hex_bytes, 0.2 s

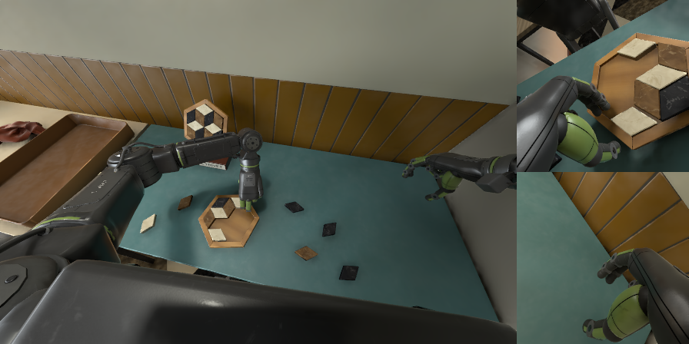R 444 407 248, 0 100 -1, -23 1 97, 61, tips 15 9 124, 24 84 126, 7 85 125, -10 40 66, -21 39 59. L -45 560 285, -4 99 10, -4 -10 99, 45, tips 14 -17 125, 24 -77 126, 6 -76 125, -10 -40 61, -21 -39 54. Base. Head 7 54. Camera 623, 0 81 58, 100 0 0

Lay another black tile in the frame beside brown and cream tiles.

8008008008008008005DF8008008008008008008008008008008008008008008005CF7E27B68587DE75D87B8008008008008108008008008008008008007F48017F3800800800800800
